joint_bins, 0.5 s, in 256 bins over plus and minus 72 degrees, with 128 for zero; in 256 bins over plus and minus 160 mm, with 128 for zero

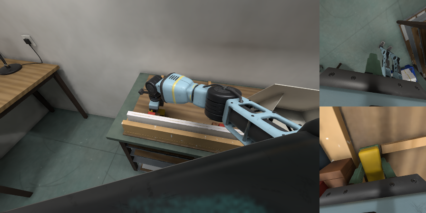R joints 79 10 -87 47 75 -75 -26, 571 -116 833, 0 0 -100, 91 -42 0, 45. L joints 67 96 -50 118 101 -99 42, 286 482 1091, -11 -4 -99, 30 -95 0, 0. Torso joints 506. Base. Head -14 49. Camera 104 -19 1428, 64 -16 -75, -25 -97 0

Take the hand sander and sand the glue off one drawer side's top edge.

134 134 131 141 129 119 134 82 128 128 128 128 128 128 128 0 128 128 128 128 128 128
